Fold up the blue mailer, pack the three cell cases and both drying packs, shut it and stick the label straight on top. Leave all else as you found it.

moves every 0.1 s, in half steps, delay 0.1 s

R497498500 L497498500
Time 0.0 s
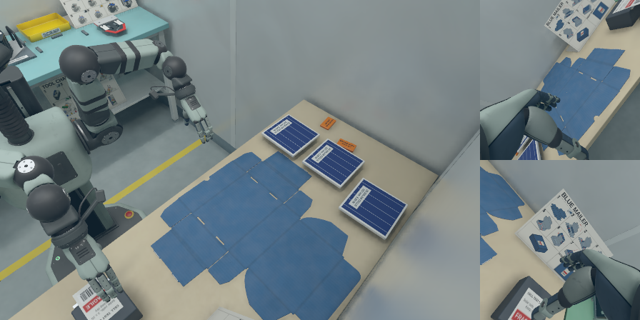C549 R432669313499600500566501425081t513490603i518589604m503590605r489590602e347620351 L467676431500600500434500575081t513510603i518411604m503410605r489410602e402610421

Lt506497501i500497499m500499500
Lt531478501i501492497m500492499r500497499
Lt548452489i503480488m500478494r499490496
Lt541431472i504474481m500472489r497477488
Lt508426461i504477481m500476486r496474483
Lt488448469i502486487m500483487
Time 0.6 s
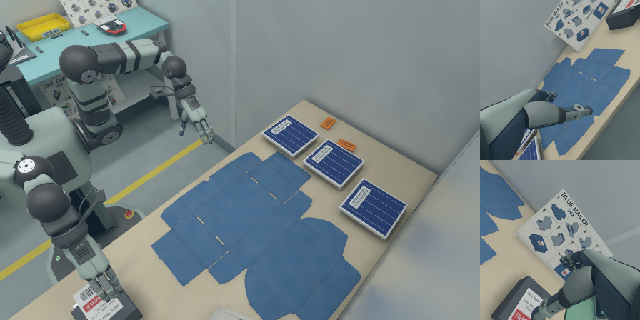C549 R432669313499600500566501425081t513490603i518589604m503590605r489590602e347620351 L467676431500600500434500575063t562467594i520394595m503389600r488398597e402610421

Lt482474485i501496496m500492493r499493493
Lt489492497i501498498m500499499
Lt494502505i501506506m500521513r500510508
Lt492509511i502515511m501568512r503548518
Lt486514513i502520514m501587478r505581495
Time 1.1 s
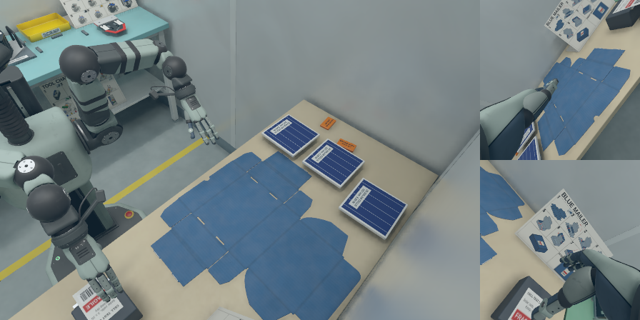C549 R432669313499600500566501425081t513490603i518589604m503590605r489590602e347620351 L467676431500600500434500575022t549416566i523383586m503380593r486383587e402610421

Lt481514509i502512508m501565453r505573461
Lt486508504i500508504m500525458r502537449
Lt493504501i499507503m500503482r501507468
Lt498502499m500500494
Lt500503501m500499496r500499496
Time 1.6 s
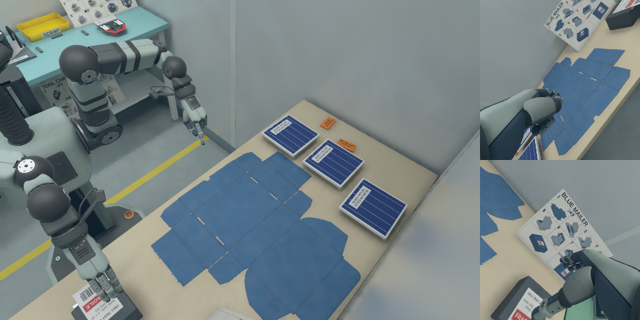C549 R432669313499600500566501425081t513490603i518589604m503590605r489590602e347620351 L467676431500600500434500575000t528431579i524404600m504467558r491469553e402610421

Rt500499500i500502500 Lt500503501
Rt500493497i500508496m500505498r500502499 Lm500499498
Rt499487493i500516491m500512493r500508496
Rt500483488i500517489m500514491r500512493
Rt499486489i500515489m500513490r500517488
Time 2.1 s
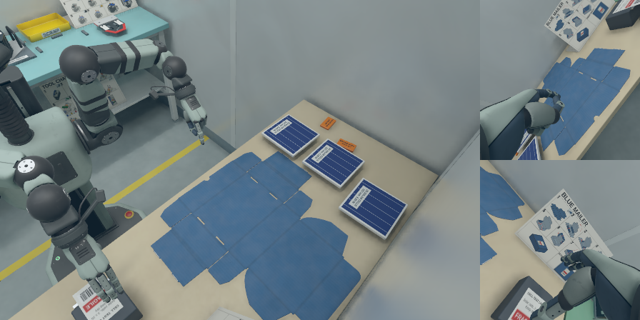C549 R432669313499600500566501425081t512483601i518595602m503595603r489593601e347620351 L467676431500600500434500575000t528434579i524407602m504466554r491468549e402610421

Rt501491492i500510491m500511491
Ri500507493r500509493
Ri500505494
Ri500501498
R496496501r500500499 L497496500
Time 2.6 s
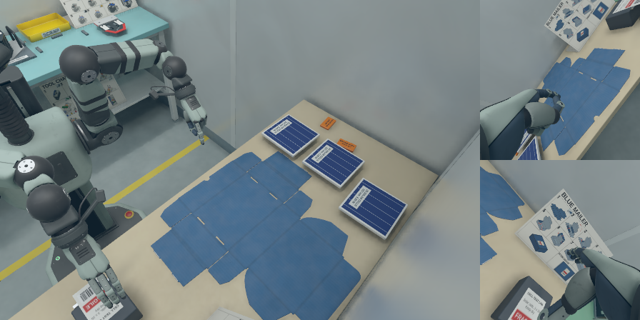C549 R432669313499600500566501425081t513469589i518611590m503611591r489611588e347620351 L467676431500600500434500575000t528434579i524407602m504466554r491468549e402610421

R496490501e501490499 L497488500e501490499
R497478500e501480499 L497478500e501478499
R497468500e503470497 L496468501e501468499
R497460500e503464500 L496460501e501462499
R497452500e501460501 L497452500e500458500
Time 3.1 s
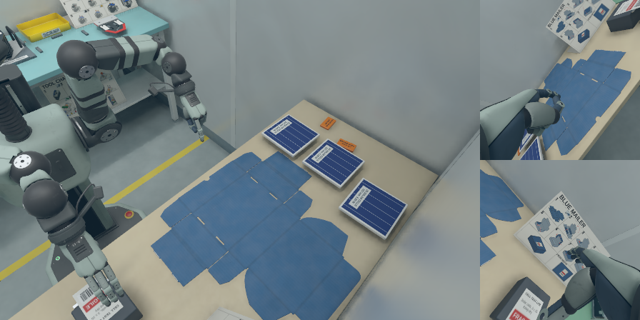C549 R432665313499600500566501425081t513469589i518610590m503611590r489611587e347615351 L467671431500600500434500575000t528434579i524407602m504466554r491468549e402606421

R497448500e503460503 L497446500e499458501
R497450500e503460503 L497448500e499458501
R496454501e503460500 L497454500e500458500
R496458501e501460499 L497458500e501460499
R497456500e501460499 L497458500e501460499
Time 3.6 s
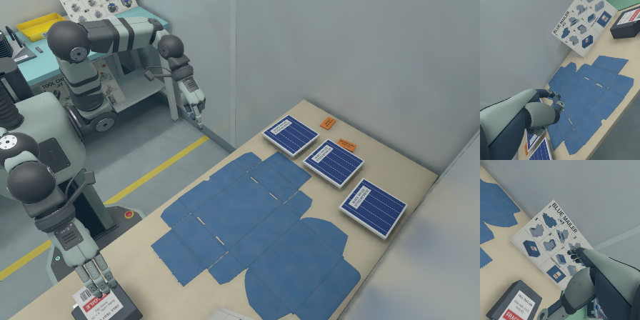C549 R432652314499600500566501425081t513469589i518610590m503611590r489611587e347604352 L467658431500600500434500575000t528434579i524407602m504466554r491468549e402594422

R497458500e501460499 L496460501e503460500
R497460500e501462499 L496458501e503460500
R497460500e501462499 L497458500e503460500
R497458500e501462499 L497458500e501460499
R496460501e501460499 L497460500e503460497
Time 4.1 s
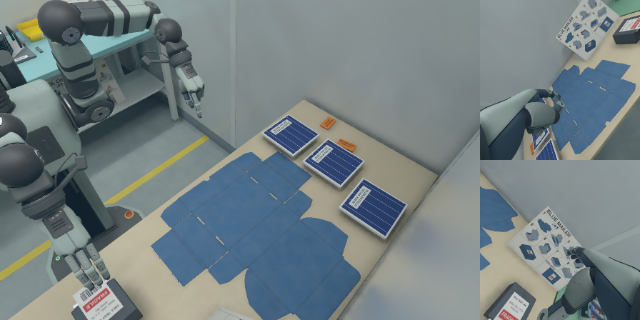C549 R432641313499600501566501425081t513469589i518610590m503611590r489611587e347593352 L467647431500600500434500575000t528434579i524407602m504466554r491468549e402583422

R496458501e501460499 L496458501e501460499
R497456500e501460499 L496458501e501460499
R497456500e501460499 L497456500e501458499
R497458500e503460500 L497456500e501460499
R496460499e501460499 L497458500e503460500
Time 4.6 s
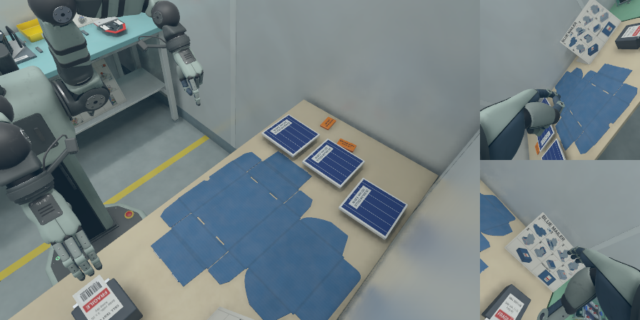C549 R432629313499600500566501425081t513469589i518610590m503611590r489611587e347581352 L467636431500600500434500575000t528434579i524407602m504466554r491468549e402571422

R496456501e501460499 L497456500e501458499
R496456501e501460499 L497456500e501458499
R497456500e503460500 L496456501e501458499
R496460499e501460499 L496462501e504460499
R496468501e501462496 L497468500e507462496
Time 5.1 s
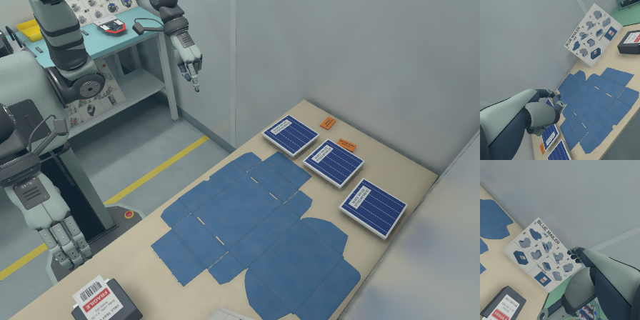C549 R432618313499600501566501425081t513469589i518610590m503611590r489611587e347570352 L467624431500600500434500575000t528434579i524407602m504466554r491468549e402560422

R496480501e500472494 L497478500e507472496
R497490500e503488497 L497490500e503486497
R497496500 Le501498499
hold
L496496501
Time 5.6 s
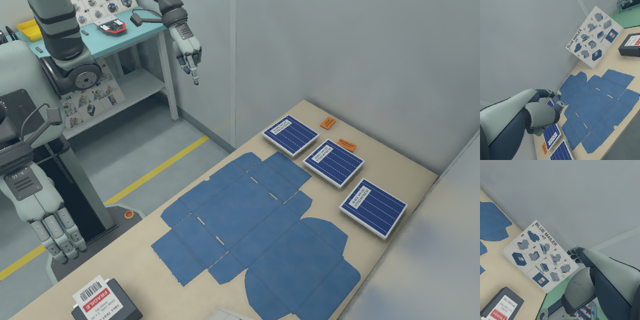C549 R432613313499600500566501425081t513469589i518610590m503611590r489611587e347563351 L467620431500600500434499575000t528434579i524407602m504466554r491468549e403554421

hold
hold
B500503500
B499509498
B497518496
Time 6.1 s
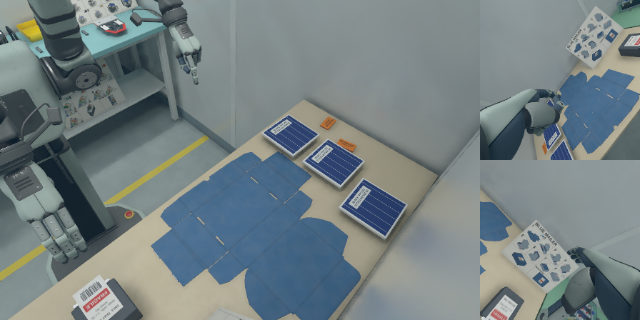C549 R432613314499600501566501425081t513469589i518610590m503611590r489611587e348563352 L467619431500600500434500575000t528434579i524407602m504466554r491468549e403554421

B496527495
B495534494
B494541493
B494547492
B493552491
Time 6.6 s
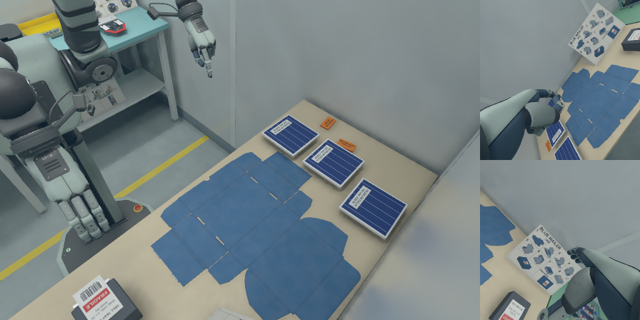C549 R440613323499600501565501424081t513469589i518610590m503611590r489611587e356563363 L477619440500600500435500576000t528434579i524407602m504466554r491468549e413554432

B492555490
B492558490
B493558490
B492559490
B492557490
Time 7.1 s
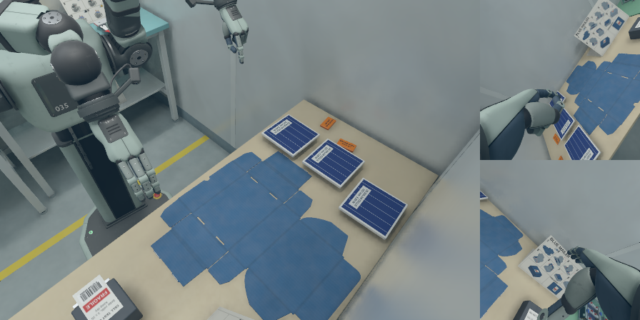C549 R457613343499600500562501421081t513469589i518610590m503611590r489611587e375563385 L499620458500600500438500579000t528434579i524407602m504466554r491468549e434554452

B493554490
B493551491
B494546492
B495539493
B495533494
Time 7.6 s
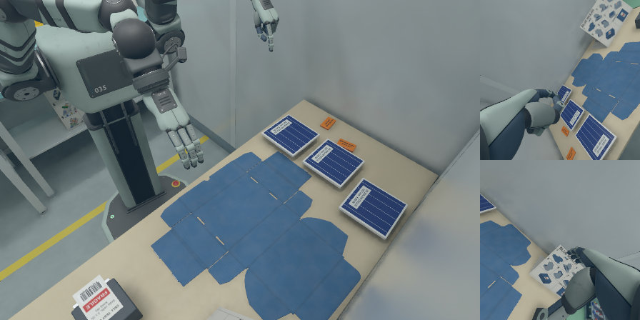C549 R474613361499600500559501419081t513469589i518610590m503611590r489611587e393563406 L520620474500600500441500581000t528434579i524407602m504466554r491468549e454554470

B496525495
B498516497
B499508498
hold
hold
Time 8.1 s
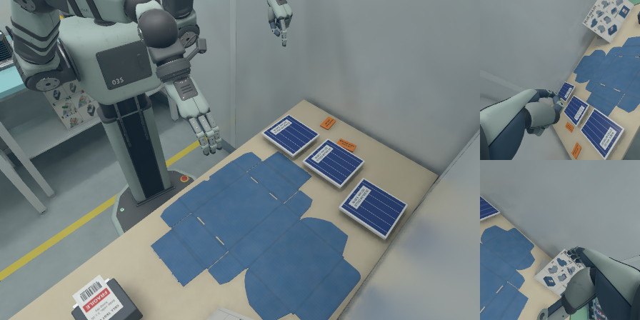C549 R481613368499600500558501418081t513469589i518610590m503611590r489611587e400563414 L528620481500600500442500582000t528434579i524407602m504466554r491468549e462554477

hold
hold
hold
hold
hold
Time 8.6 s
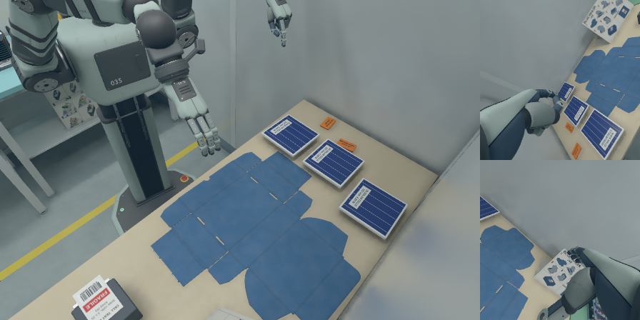C549 R480613367499600501557501418081t513469589i518610590m503611590r489611587e400563414 L528620480500600500442500582000t528434579i524407602m504466554r491468549e463554478

hold
hold
R489538489500496500500 L507536476500498500500
R486580477501490501500 L520574449499498499500
R486598469503488503500 L526590435499496499500
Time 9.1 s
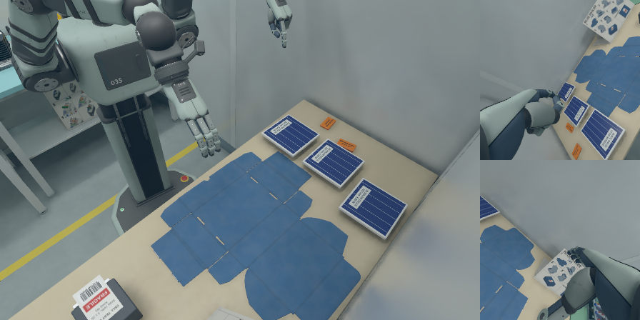C549 R480614367499600500558501418081t513469589i518610590m503611590r489611587e399564412 L528620480500600500442500582000t528434579i524407602m504466554r491468549e464555476

R485598467503488503500 L526588435499496499500
R480592472503488500500 L523586441499496499500
R479590476501488499500 L520584444e549546447
R479592476501488501500 L520586444497496497500
R482592473501488501500 L522586442
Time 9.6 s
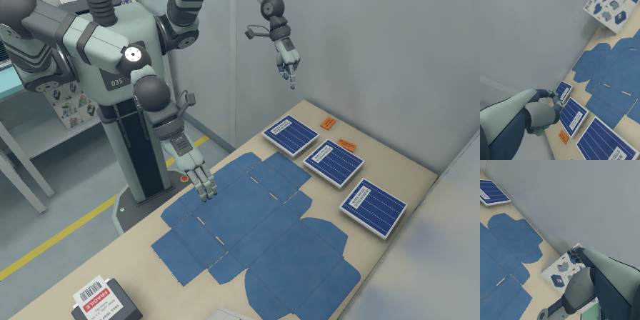C549 R476643358497600503567504426081t513469589i518610590m503611590r489611587e397569398 L537647461500600500440500580000t528434579i524407602m504466554r491468549e477564462

R483594472501488501500 L525586439499496499500
R482594470501488501500 L523586438499496499500
R482594470501488501500 L522586439497496497500e530570451
R482592473501488501500 L523584441
R482592473501488501500 L523584441499496499500
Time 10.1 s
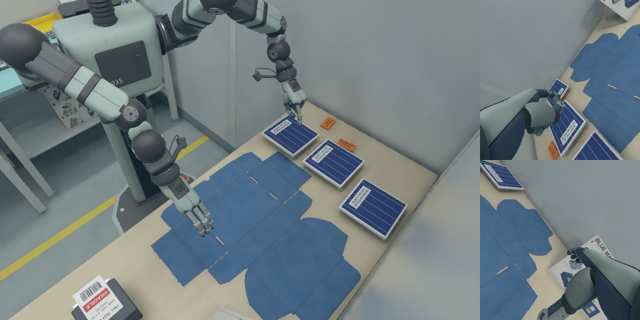C549 R472669350494600504575507435081t513469589i518610590m503611590r489611587e399581387 L544671445501600498437502578000t528434579i524407602m504466554r491468549e487580450

R482594473501488501500 L523586441499496499500
R482592473501488501500 L523586441497496497500
R482592473501488501500 L525586442
R482592473503488500500 L525584442500496497500
R483586474503490500500 L522578445500496497500
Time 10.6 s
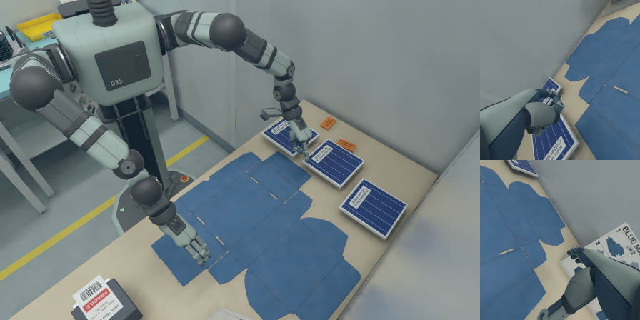C549 R468692344492600505582509443081t513469589i518610590m503611590r489611587e402598377 L551693430502600497435503576000t528434579i524407602m504466554r491468549e493599441

R487554484500494500500 L513546465
L504514490
L497498503499500499500e497512494
Le494508494
hold
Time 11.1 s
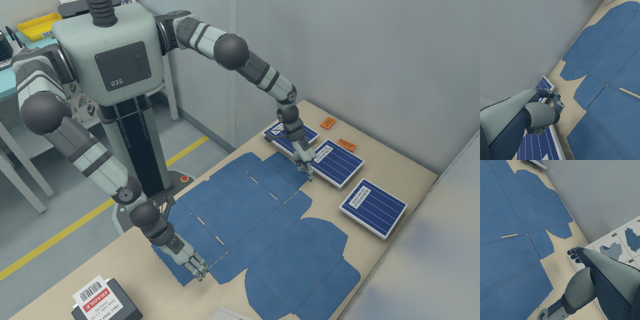C549 R465707339491599505585510448081t513469589i518610590m503611590r489611587e402608374 L555707421503600497434504575000t528434579i524407602m504466554r491468549e495609439

hold
L500498500
R499514504 L500512503
R499540507 L501538504
R500560508 L503560506
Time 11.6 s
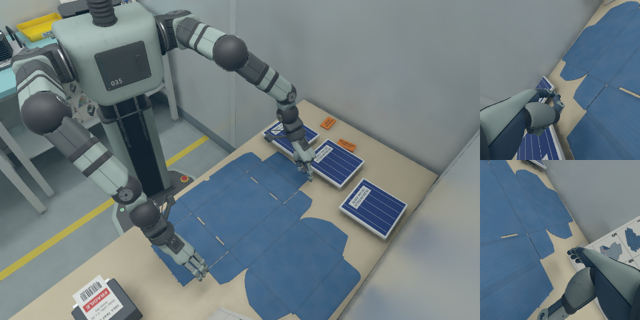C549 R465708339491599505585510448081t513469589i518610590m503611590r489611587e403609374 L555708421503600497434504575000t528434579i524407602m504466554r491468549e495610439

R501568507 L503566506500498500500
R500556506e507556499 L503554506
R497532506e501536499 L499532501
R496516501e499524499 L497516503
R496514501e501520501 L497512503
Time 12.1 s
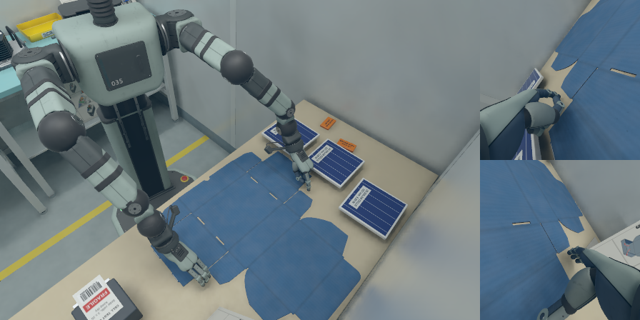C549 R466723341491599505585511448081t513469589i518610590m503611590r489611587e405621374 L556722421503600497433504574000t528434579i524407602m504466554r491468549e499621440

R496510501 L497510503
R499504501
hold
hold
Li501501500
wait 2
R497498503 L497498500i500501501
L496498501i500502501
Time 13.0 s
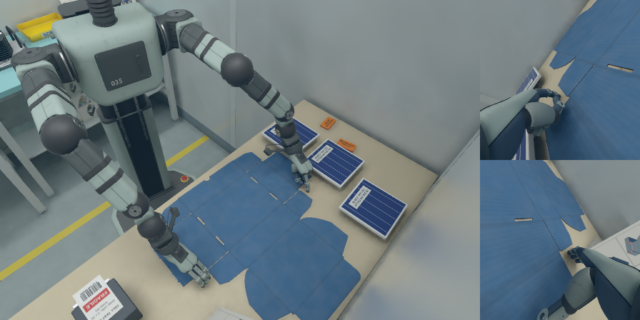C549 R465726341491599505585510448081t513469589i518610590m503611590r489611587e405623374 L556725422503600497433504574000t528434579i524407601m504466554r491468549e499623440

Li500501501
hold
hold
R493500504
R490502507
R491502506m500499501
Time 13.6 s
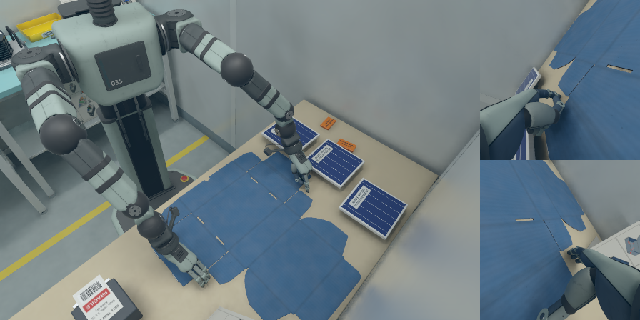C549 R465726341491599505585510448081t513469589i518610590m503611590r489611587e405623374 L556725422503600497433505574000t528434579i524407602m504466554r491468549e499623440

hold
R496502501501498501500
Rm500497502 Li501500500
hold
R496502504m501497502 L496500501
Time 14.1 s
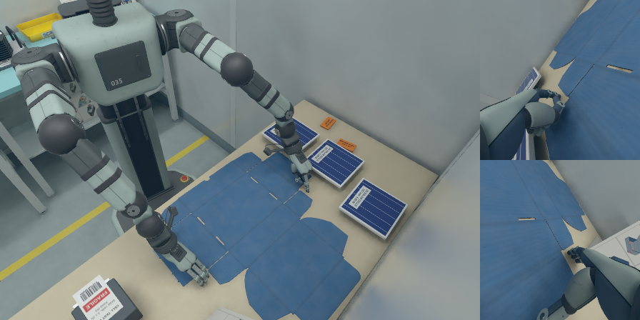C549 R464726342491600505585510449081t513469589i518610590m503612590r489611587e404623374 L556725422503600497433505574000t528434579i524407602m504466554r491468549e499623440

R490502510m501496503 L487500510
R480504517501502501500 L474502520i500501500
R462504524 L456502529
R445504526m501495503 L442500532
R440504525m500494503 L438500531i500505501
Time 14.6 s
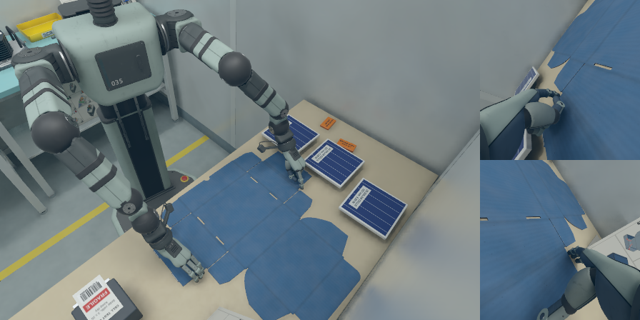C549 R459726345492600505585509448081t513469589i518611590m504613590r489611587e402620372 L549725426503600496433505574000t528434579i525404601m504466554r491468549e497622439

R440504522 L438500528i500506502
R442504521m499494503 L440500525
R443504522 L440500525e475500483
R443504522 L439500526i500505502
R442504521 L440500528
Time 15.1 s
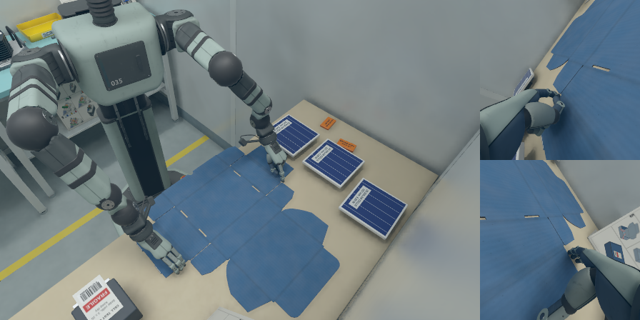C549 R445726351492600505585509448081t513469589i518611589m504611590r489611587e394614369 L533725433503600496433505574000t528434579i524407601m504466554r491468549e492619435

R442504521i500499501 L442502526
R443506522 L440502525
R443506522i500498501m499495504 L440502528
R446506519 L445502526i500505502e492504494
R463504514 L465502515e501500499
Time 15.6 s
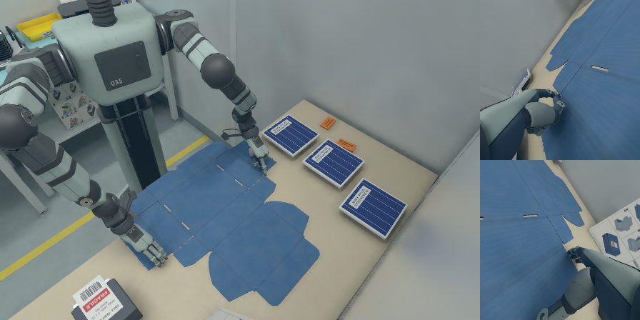C549 R431726356493600505585509448081t513469589i518610589m503612590r489611587e386611366 L518725440504600496433505574000t528434579i524407602m504466554r491468549e487620432

Le504498501
L497502503
Li500506502
R497504503m500494503 L499498501
R497490500 L501486499
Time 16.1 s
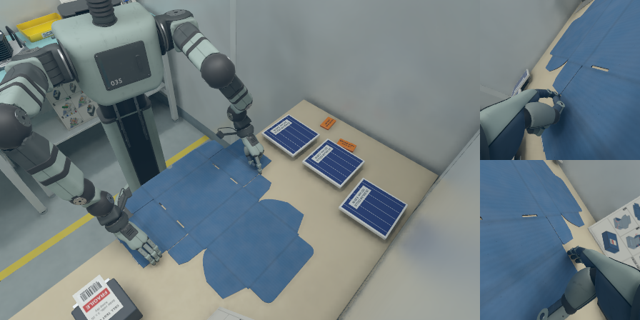C549 R429725356493600505585509448081t513469589i518610590m503611591r489611587e384610366 L515725441503600496433505574000t528434579i524407602m504466554r491468549e487620432

R503476503503498503500m501494503 L507474496500504500500
R520468534499488499500i500501500m501499501e503478506 L524470490496518499500i500501500e541486524
R535468572497478494500m500504498 L541474485489532497500i500496499e572504544
R542480594496474493500 L550482482484540496500e572524547
R546492598497474494500m500503498 L550490479484544496500i500497499e569524553
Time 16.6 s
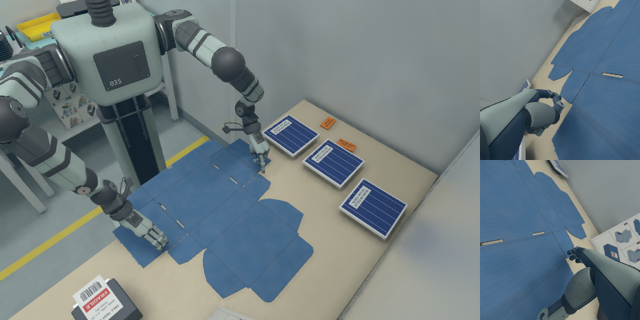C549 R432720364494600504589507456081t513469589i518610590m504607593r489611587e384606367 L519719438504600493443508582000t528434579i524411603m504466554r491468549e494617437

R543502598499472496500 L548492478486546497500e572512564
R542504597499472496500m500501499 L545492478486544497500e567502571
R542506599500472494500 L543494478486544497500e557508570
R542510599500472494500 L543494478487544496500e550518565
R540514598499472496500 L541492476487542496500e546522567
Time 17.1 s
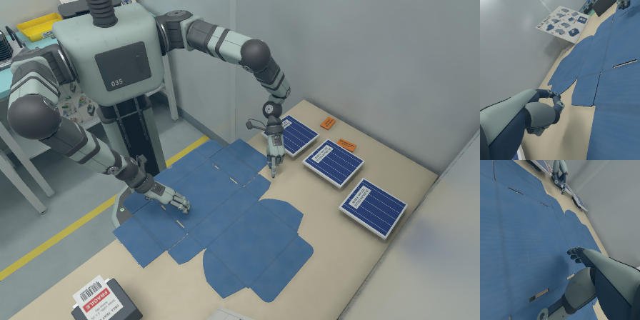C549 R444720390498600501598502480081t513469589i518610590m503611591r489611587e397608371 L532718431500598479481521596000t528434579i524408602m504466554r491468549e511621454

R539518591500474497500 L540494478486542497500
R524520558500484500500 L540496481486542497500e532552570
R507518521 L537494481487540496500e528560574
R496518501 L527492487493526496500e515546552
R496518499500500497500 L507494496e505524520
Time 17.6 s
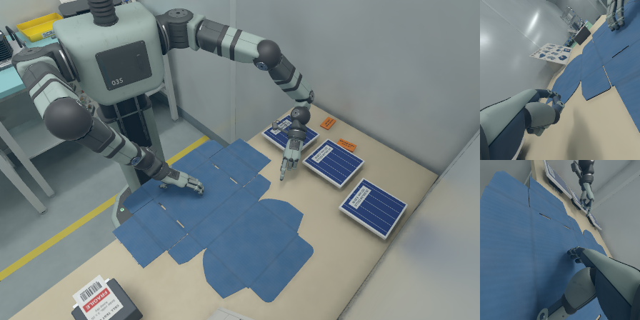C549 R452725408499600500600501498081t513469589i518610590m503611591r489611587e409615377 L544717425491594468523534591000t528434579i524408602m504466554r491468549e521631472

R496512499
hold
hold
R497504503490500490500t499500500m500498502
R494500506480500480500i500499500
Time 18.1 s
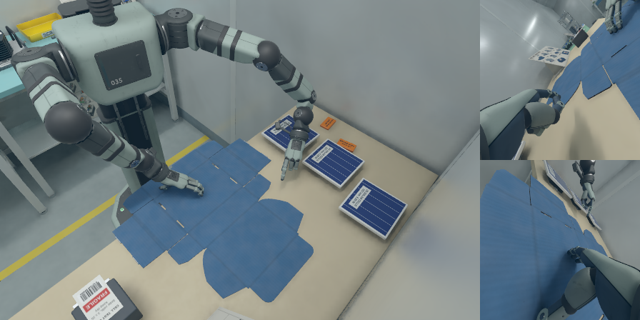C549 R452727408502600499600498498081t513468589i518611590m503611590r489611587e409618377 L545717424491594468524534591000t528434579i524408602m504466554r491468549e521634475

R493498507476500476500
R493500504475500474500 L497496500
R493500504478500474500e524558519
R493500504479500476500t502501500m500501499e528568529
R494500500483500483500e524554527
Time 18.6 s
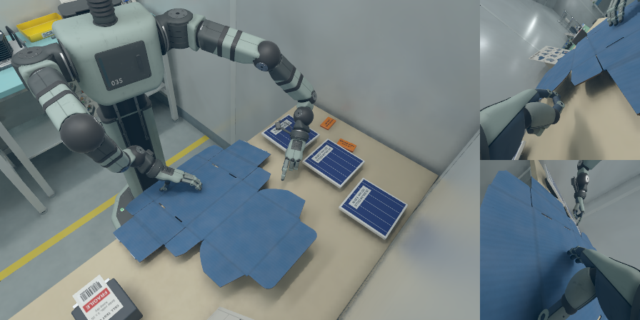C549 R452726409521596481598478501081t511469589i518610590m503610592r489611587e412627379 L545717424491594468524534591000t528434579i524408602m504466554r491468549e521634475

hold
hold
Rt502500501
hold
L490510476497498500500
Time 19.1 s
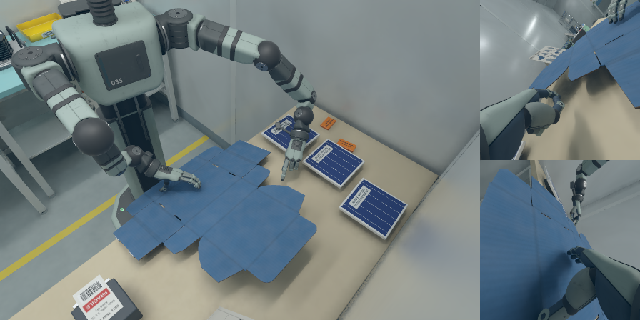C549 R452726409528593474596472502081t513469588i518610590m503611591r489611587e415634383 L545717424491594468524534591000t528434579i524408602m504466554r491468549e521634475

Rt501501501 L484530438e490540487
R499502499500502497500 L478540412496496501500
L474538408493496501500
L463530413484498504500
L447516423474504505500
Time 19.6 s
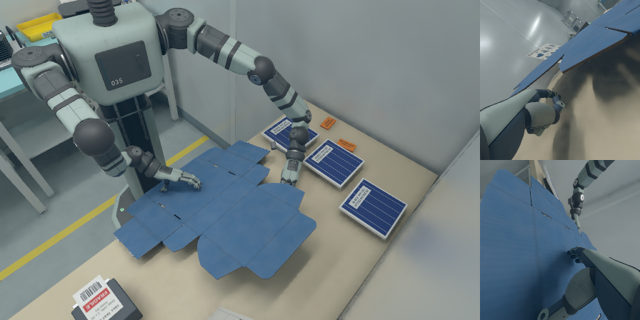C549 R452726408528592474596472502081t513469589i518610590m503611591r489611587e415634383 L541724407491593464522537590000t528434579i524408602m504466554r491468549e518644471

R499500504503504503500 L448504444473504504500
R501502507511510509500 L468494476483502503500
R503504509518516513500 L483486494493500501500
R501504510520520514500 L490484501496500501500
R501504510521520516500m500499501 L489484503497500500500
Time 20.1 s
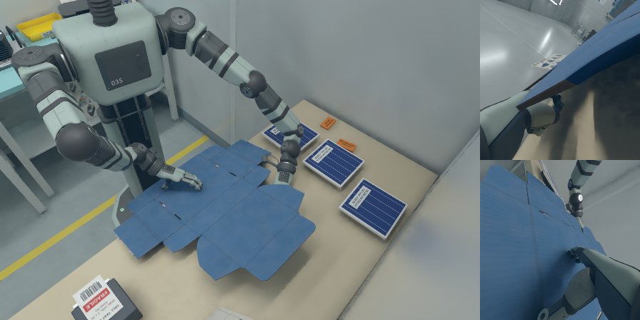C549 R453727411519596480597479491081t513469589i518610590m503612590r489611587e408633377 L532725394486585449522553582000t528434579i524408602m504466554r491468549e512657469

R503506509521520519500 L489486503497500500500
R503508509524522521500t499500500e451556490 L489484500497500500500
R501512510528524526500i501501500m501497503e475554503 L490484501496500501500
R500516506531522517500m501495504e477540503 L484474507491508503500
R496518504534514503500m501493506e462522493 L477458514486522503500
